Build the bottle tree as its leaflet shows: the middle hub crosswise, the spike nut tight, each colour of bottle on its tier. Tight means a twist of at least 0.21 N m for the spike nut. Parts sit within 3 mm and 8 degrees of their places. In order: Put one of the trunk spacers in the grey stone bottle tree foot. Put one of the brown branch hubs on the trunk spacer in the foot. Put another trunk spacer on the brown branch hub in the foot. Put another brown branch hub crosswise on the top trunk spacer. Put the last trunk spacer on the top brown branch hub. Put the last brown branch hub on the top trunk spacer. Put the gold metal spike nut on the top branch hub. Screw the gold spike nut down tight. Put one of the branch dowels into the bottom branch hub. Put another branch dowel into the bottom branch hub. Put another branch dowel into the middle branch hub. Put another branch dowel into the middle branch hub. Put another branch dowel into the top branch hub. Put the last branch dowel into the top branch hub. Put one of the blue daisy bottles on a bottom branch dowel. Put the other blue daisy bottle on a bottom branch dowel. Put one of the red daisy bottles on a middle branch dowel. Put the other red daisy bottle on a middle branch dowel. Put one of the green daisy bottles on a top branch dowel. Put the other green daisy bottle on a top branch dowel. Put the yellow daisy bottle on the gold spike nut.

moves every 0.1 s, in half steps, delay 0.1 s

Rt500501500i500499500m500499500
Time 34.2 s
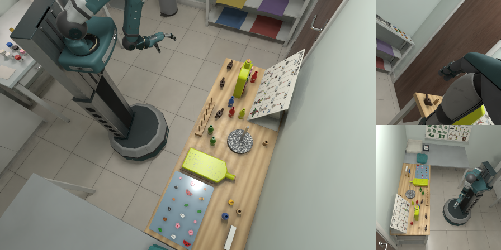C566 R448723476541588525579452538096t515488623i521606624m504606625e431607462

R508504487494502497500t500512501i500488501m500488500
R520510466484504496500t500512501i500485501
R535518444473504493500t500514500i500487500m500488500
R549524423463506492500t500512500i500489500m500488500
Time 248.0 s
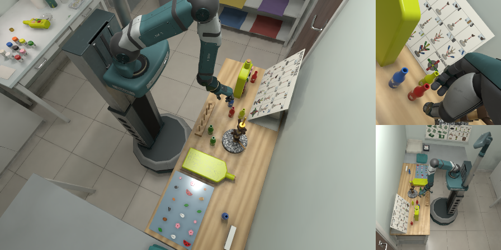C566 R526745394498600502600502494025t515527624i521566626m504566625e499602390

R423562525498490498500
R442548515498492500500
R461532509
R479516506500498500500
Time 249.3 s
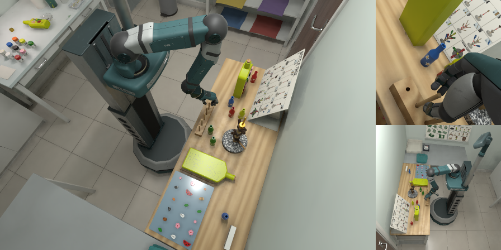C566 R510766399500600500600500503025t515527624i521566626m504566625e509630395

hold
Rt500504501i500494500m500495500
hold
Rt500504500i500494500m500494500
Rt500506500i500494500m500494500
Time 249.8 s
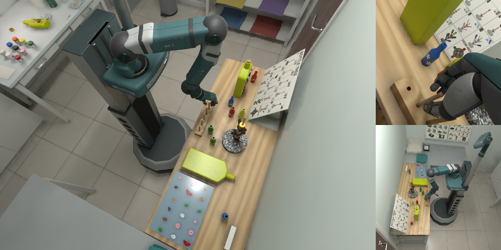C566 R510767399500600500600500503018t515529625i521562626m504562626e509630395

Rt500506500i500494500m500494500
Rt500505500i500494500m500494500
Rt500506500i500493500m500494500
Rt500506500m500495500
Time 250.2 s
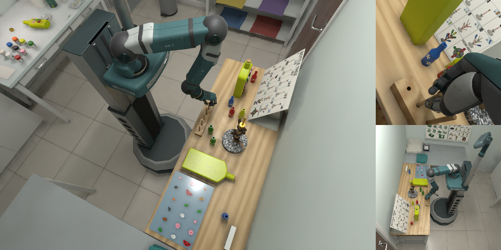C566 R510767399500600500600500503005t515536625i521555626m504555626e509630395

R500498500t500502499i500497499m500499499
R500478500t500504498i500497498m500498498
R502456498i500498499
R507448495494494501500t500505499i500498500m501496499
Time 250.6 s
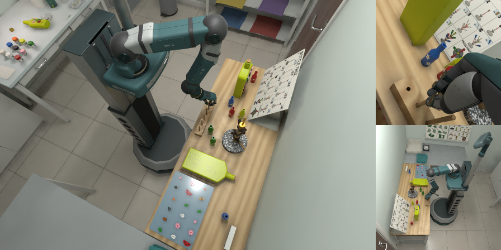C566 R510765399500600500600500503000t516538625i521551625m504553626e508628395

R513452489485484504500
R524466481475470507500
R535478474467458508500
R540482470462450512500
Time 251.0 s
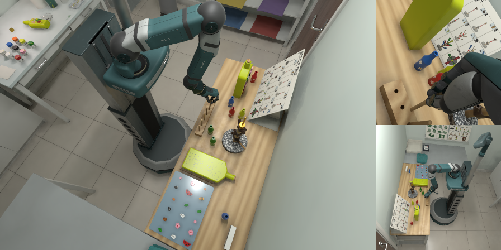C566 R513755396498599490599503515000t516538625i521550626m504552626e505616394

R540482468462446512500
R540482466462446512500
R540484464464446512500
R540484464466444512500
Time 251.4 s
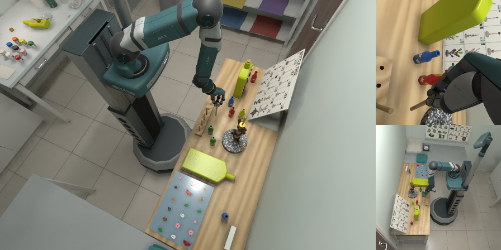C566 R522751389500593462585520548000t516538625i521550626m504552626e502608391

R540484464468444514500
R538484464468442514500
R536484464470442513500
R534486466475448511500
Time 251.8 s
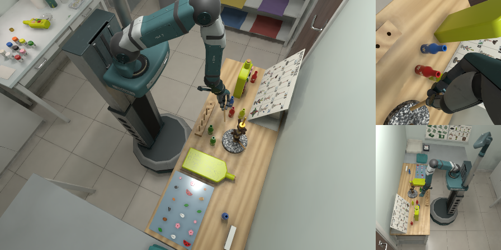C566 R531748380512581443556542571000t516538625i521550626m504552626e500604389

R530490467479456510500
R524500469487472509500
R515510472493488505500
R506510481
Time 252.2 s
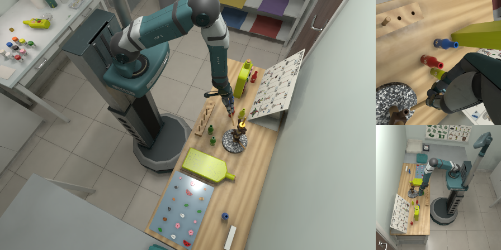C566 R538746373525574437529556577000t516538625i521550626m504552626e499604386

hold
R498500500500500500500
hold
R500502498
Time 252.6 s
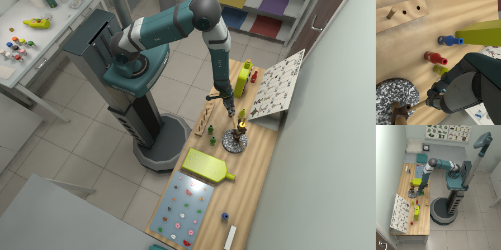C566 R538747371525573437527558577000t516538625i521550626m504552626e500605384

R500506496500502502500
R500510496502504504500
R502510496502504504500
R504510496
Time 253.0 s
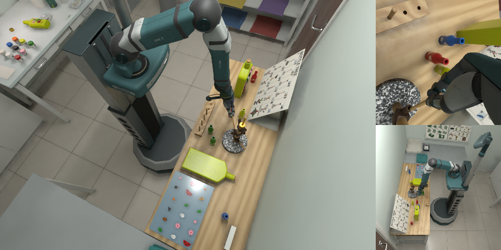C566 R538748371524574437527558577000t516538625i521550626m504552626e500606384

R504508496500500502500
R504506496
R504506496500498502500
R504506496
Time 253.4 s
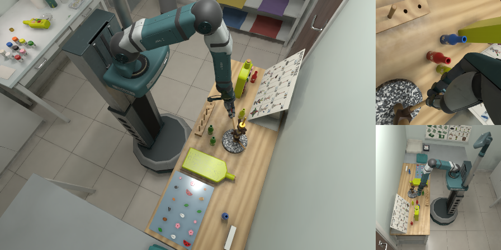C566 R539750370522574437527558577000t516538625i521550626m504552626e501608383

R504508496500498502500
R503508494500496504500
R503510490497494506500
R503514488497492508500
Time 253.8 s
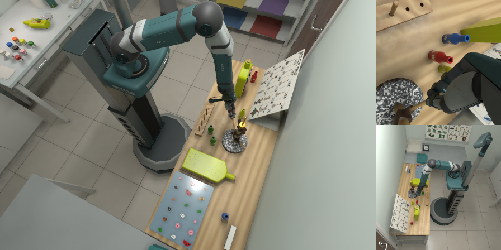C566 R540752369522574437524559577000t516538625i521550626m504552626e502609383

R504518484497490508500
R506518483497492508500
R503512488
R500504496500498502500
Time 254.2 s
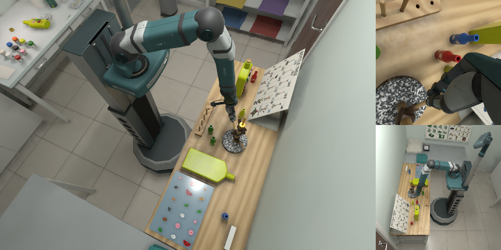C566 R541755366521574437516561577000t516538625i521550626m504552626e503613381

hold
hold
hold
hold
R498494504
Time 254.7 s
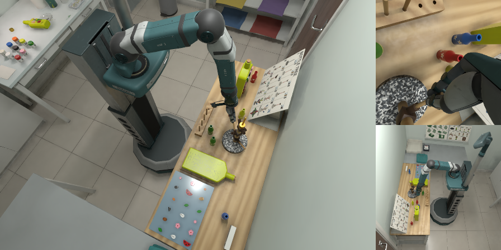C566 R541755365521574437514562577000t516539625i521550626m504552626e503614380

R497490510500498500500
R497488512
R497490510500498500500
R497494506500498500500
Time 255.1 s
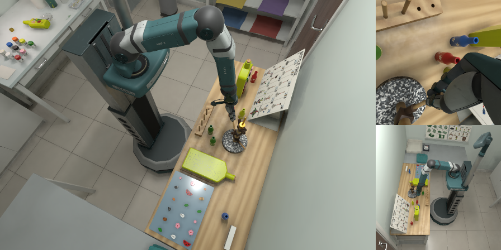C566 R541754367522574437514562578000t516539625i521550626m504552626e503612381

hold
hold
hold
R500496500501510492500
R500494498504518482500
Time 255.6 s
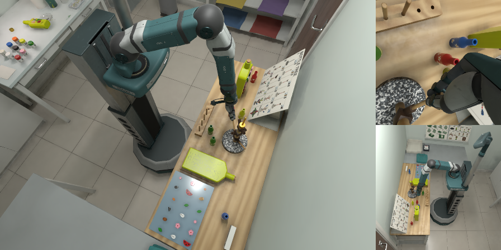C566 R541753368523574437513562578000t516539625i521550626m504552626e502611382

R498498498504520482500
R498504498503516488500
R500504500503510494500
R500502500
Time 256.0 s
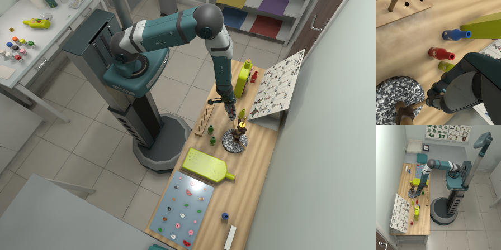C566 R540753367522574436529557576000t516539625i521550626m504552626e502611381

R500500500
hold
R500500500500500498500
R498496504501508488500
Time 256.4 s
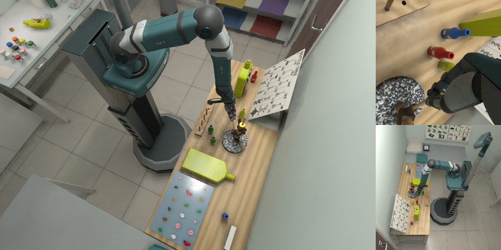C566 R540753367522574436531557576000t516539625i521550626m504552626e502611381

R497492510505516476500
R495492511508522469500
R495494511510524465500
R498502502509520473500
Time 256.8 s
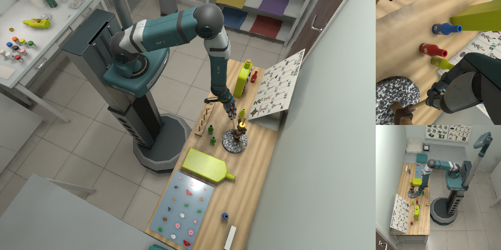C566 R540752369526572436547548574000t516539625i521550626m504552626e502611382

R501512490506512483500
R501512490501506492500
R500504496
hold
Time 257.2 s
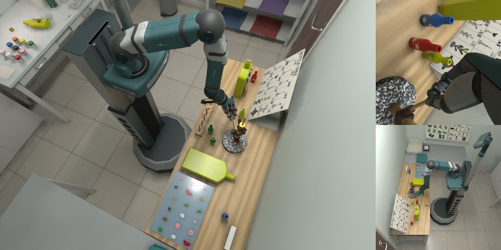C566 R540753368529571436561537570000t516539625i521550626m504552626e504615381

hold
R499504494500502500500
R499508490
R501508490500502500500
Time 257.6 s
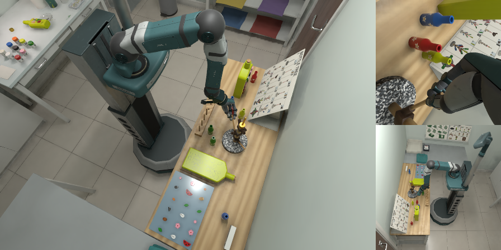C566 R540753368529571436561537570000t516539625i521550626m504552626e504615381

R503506494500502498500
R504506496
R504504496
R506504497
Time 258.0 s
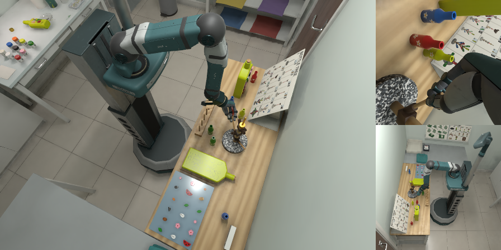C566 R541755366529571436563537569000t516539625i521550626m504552626e504617380

R506504497
R504506496500502498500
R502506496
R501508494500504496500
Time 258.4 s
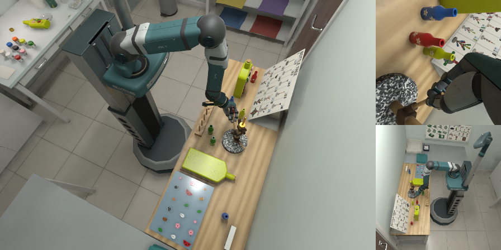C566 R542756366529571436563536568000t516539625i521550626m504552626e505618379

R499510490502504496500
R499508492500504498500
hold
hold
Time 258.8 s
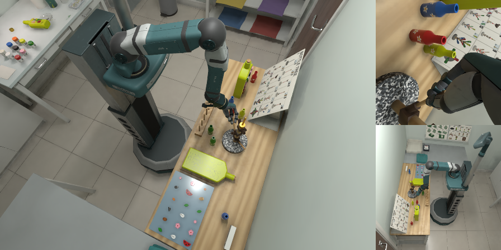C566 R542757364529571435566534567000t516539625i521550626m504552626e505620378

R499494506500498500500
R497488512
R494484515500498500500
R496484514500496500500
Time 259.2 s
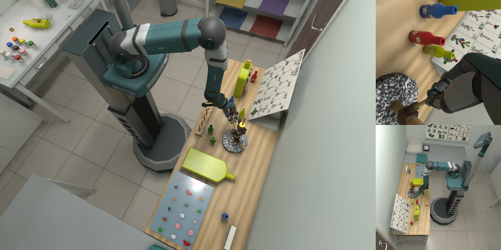C566 R541756365529571436565534568000t516539625i521550626m504552626e505618379

R499490508
hold
R500500500
hold
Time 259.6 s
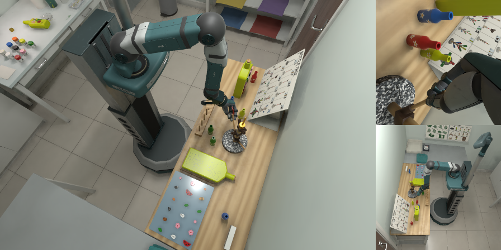C566 R541754367530571436564535569000t516539625i521550626m504552626e504616380

R500500500500500498500
R498498502501504492500
R498496504504506486500
R498494504504506486500
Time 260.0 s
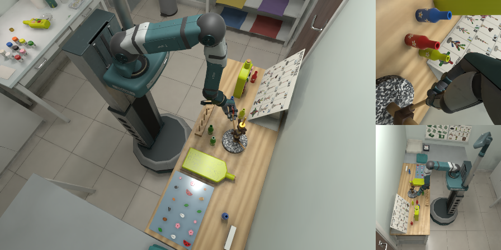C566 R541754368532570436566531568000t516539625i521550626m504552626e504617380

R498496504503504488500
R498498502501502492500
hold
hold
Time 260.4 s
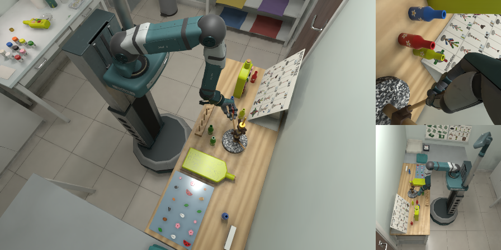C566 R541753368535569437570525567000t516539625i521550626m504552626e505618381

R498506496
R497510492500502500500
R499510490
R503508492500502500500
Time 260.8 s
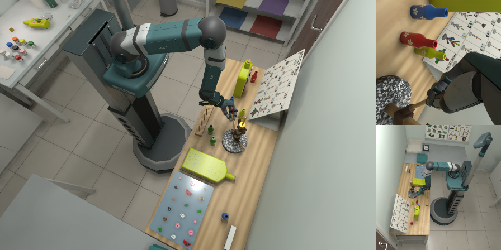C566 R540754367535569436571525566000t516539625i521550626m504552626e505620380

R504506496
R506504497
R506504497
R506504497500502498500
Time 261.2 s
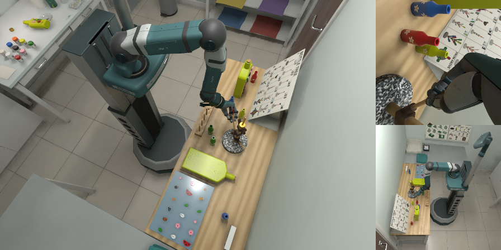C566 R541755366534569436571525565000t516539625i521550626m504552626e506621379

R504504496
R502504496500502498500
R501506494500502498500
R499508492500504496500
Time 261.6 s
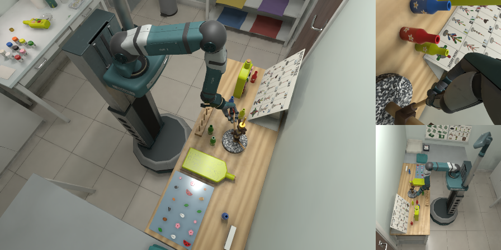C566 R542756365535568436572524565000t516539625i521550626m504552626e506622379

R499506494
hold
hold
hold
R499494506500498500500
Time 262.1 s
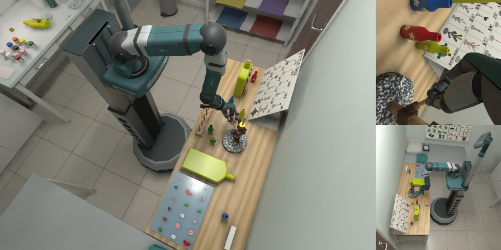C566 R542757364535568435574523564000t516539625i521550626m504552626e506624378

R497488512
R496484514500496500500
R494486513t498504498
R497492510
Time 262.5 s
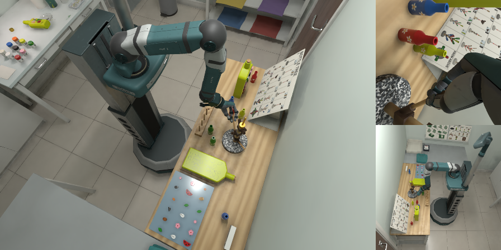C566 R541755366536568436572523565000t516539625i521550626m504552626e506622379

hold
hold
hold
R496500498500500504500
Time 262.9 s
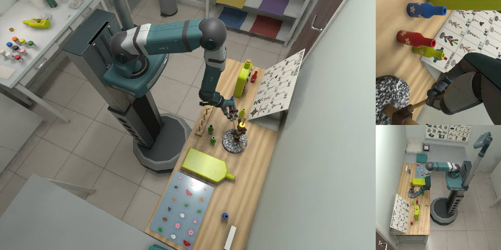C566 R541754367536568436572523565000t516539624i521550626m504552626e506621380

R493502495499498506500
R496504496
R502506496500500502500
R507506495
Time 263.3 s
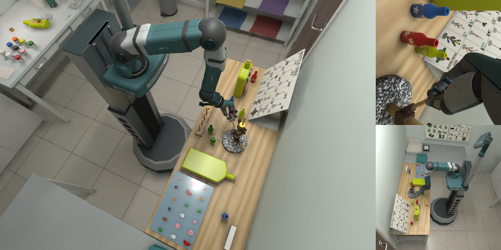C566 R540755367535569436571525566000t516539624i521550626m504552626e505620379

R507504495500502498500
R506502497
R506504497
R505506495500502498500
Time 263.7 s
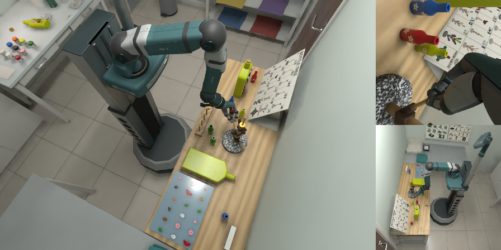C566 R542756366535568436572525565000t516539624i521550626m504552626e506622379

R501508492
R499510490500504496500
R502514486501506494500
R504518484501506494500
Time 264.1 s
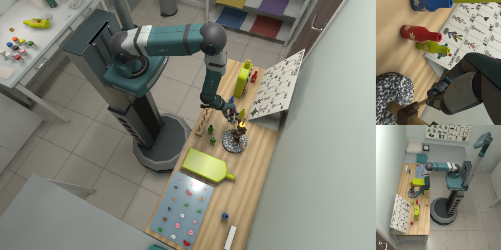C566 R542758364535568435574523563000t516539624i521550626m504552626e506624378

R504520482501506494500
R504514486t500503500i499498499m500497499
R501506494500502498500
hold
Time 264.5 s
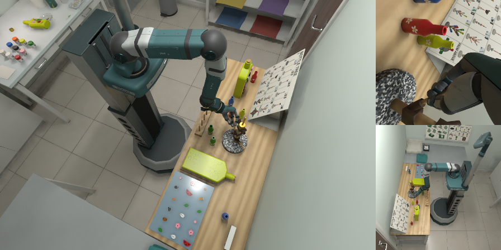C566 R543760361535567435577520561000t515539624i521549625m504551626e507628376

hold
R500500498t501504499i500497499
hold
hold
hold
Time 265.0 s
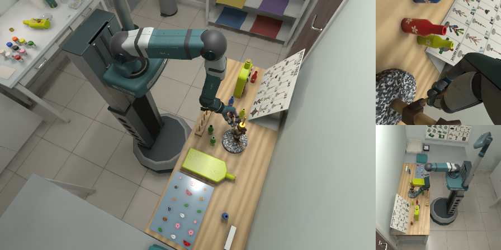C566 R542760361535567435577519561000t515540625i522550625m504552626e507628375

hold
Rt501502499i499500500m500500499
Rt500495500i500508501m500507500
Rt500489500i500515500m500511500
Rt500487500i501515501m500513500
Ri500513499m500510499
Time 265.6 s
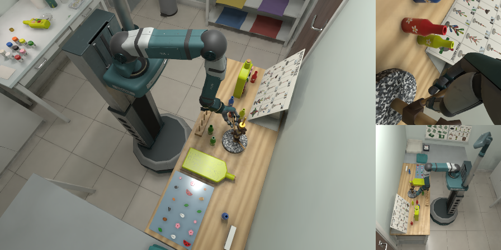C566 R543760361535567435577519561012t515533624i521560626m504560626e507628375

Ri499505499
Rm500502500
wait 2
R500498504t500501500m500499500
R496482518500496500500t500503500
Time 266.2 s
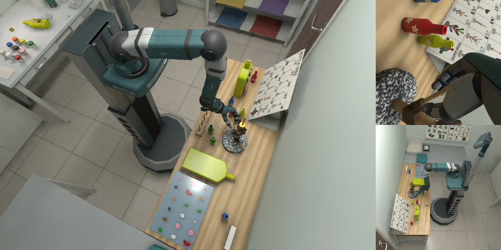C566 R543761361535567435577519561027t515526624i521567625m504568625e507629375

R492466533500494500500t501507499i500497500m500498500
R487456545502492500500t500501500i501500500m500499500
R478456548508496501500t500498500i500499500
R459472543524512503500
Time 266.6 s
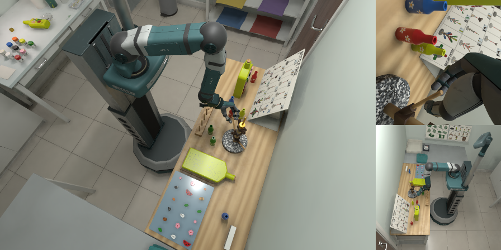C566 R541754367538568437574519564021t515531624i521566625m504566625e506622380

R441490537538528504500
R432500534546538505500
R430504534548542506500
R432506534548544506500
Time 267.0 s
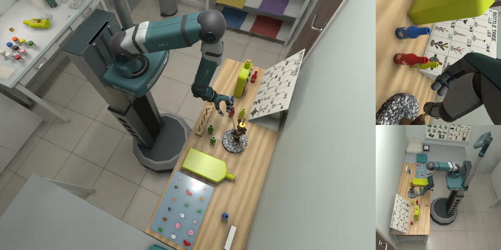C566 R529751376526582449584507554024t515527624i521566625m504566625e505616384

R434508533545544507500
R440512529543546507500
R447516526543546507500
R457518521538542506500
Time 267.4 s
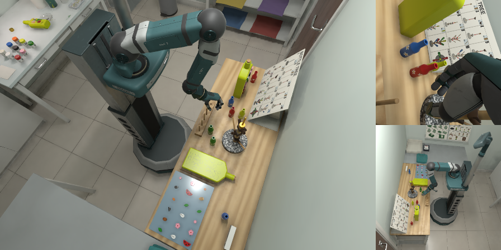C566 R514754384509596475597497523024t515527624i521566625m504566625e505617385

R470518517532536506500
R482516512524528505500
R489512509516518504500
R496506504508508501500
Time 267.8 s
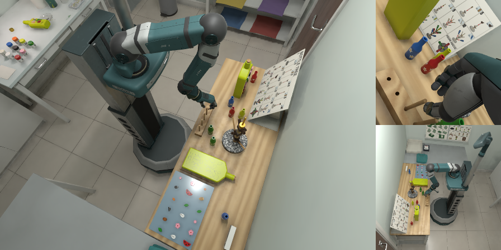C566 R507757389501600497600499495024t515527624i521566625m504566625e506621386

hold
R500500500500500500500
hold
R500504500
R500520498
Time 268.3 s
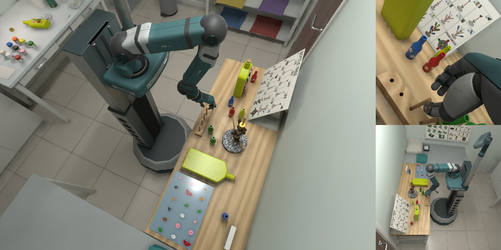C566 R506758390500600500600500491024t515527624i521566625m504566625e507622386

R500538496
R500540498
R500532500
R500518500
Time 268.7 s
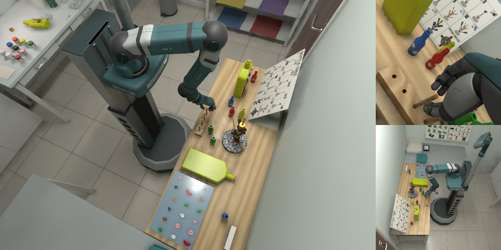C566 R506765389500600500600500491024t515527624i521566625m504566625e508629385

hold
hold
hold
Rt500504500i500497500m500495500
hold
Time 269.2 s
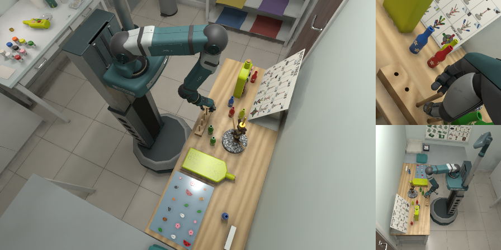C566 R506767389500600500600500491023t515528624i521566625m504566625e509632385

Rt500504500i500496500m500495500
Rt500503500i500496500m500495500
Rt500503500m500495500
Rt500503500i500496500m500495500
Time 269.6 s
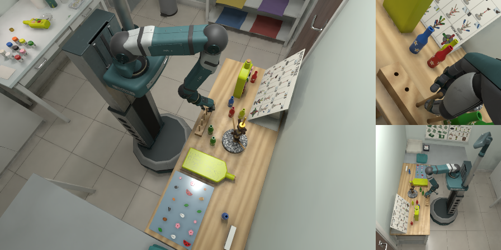C566 R506767389500600500600500491013t515532624i521561625m504559625e509632385

Rt500503501i500496501m500495500
Rt500504500i500496500m500495500
Rt500505500i500495500m500495500
Rt500505500i500494500
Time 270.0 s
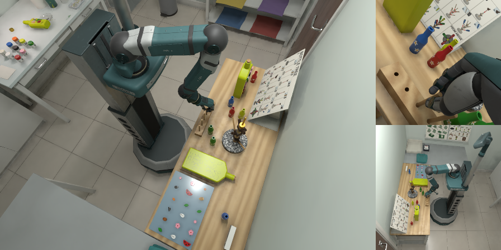C566 R506767389500600500600500491003t515536625i521556626m504553626e509632385

R500488500t500501500m500499500
R500464500t500503499i500498499m500499499
R506446497500500502500i500500498
R521438490499500506500t500507498i500497498m500496499
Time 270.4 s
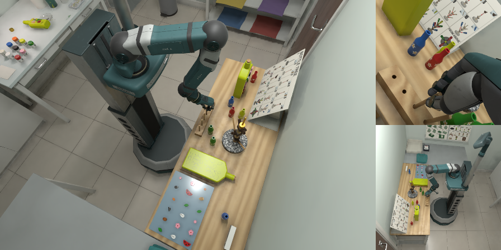C566 R507762389500600500600500492000t515537625i521553626m504551626e508628386

R546434481498500516500t500506499
R574432470499500526500
R593428465498498532500
R601424460500498534500
